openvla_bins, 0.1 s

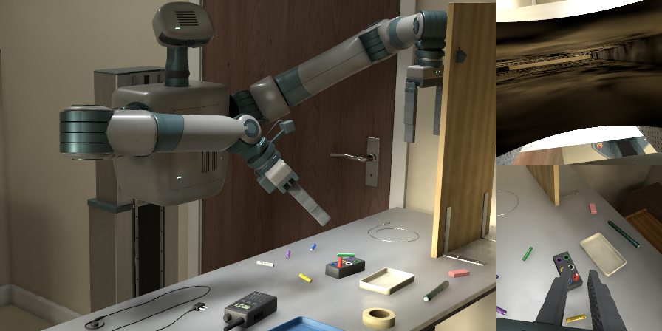R 158 110 1802, 68 68 28, 18 21 -96, 26. L 427 -77 2004, -2 98 21, -66 15 -74, 128. Camera 629, 2 -98 -21

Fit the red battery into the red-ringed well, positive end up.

128 128 128 128 128 128 52 128 128 128 128 128 128 255
